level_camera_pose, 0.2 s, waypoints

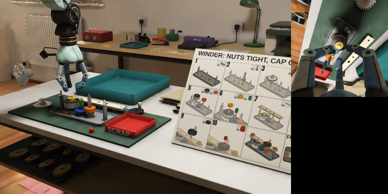R -268 348 1195, 0 100 0, 54 0 84, 38, tips 0 -27 146, 24 14 146, -23 14 146. Base. Camera 460, 0 31 95, 100 1 0
R433587549500600500554500584038t500500500i500500500m500500500 B500500500

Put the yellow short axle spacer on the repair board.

R432588548500600500554500584031t500503499i496498499m504498499
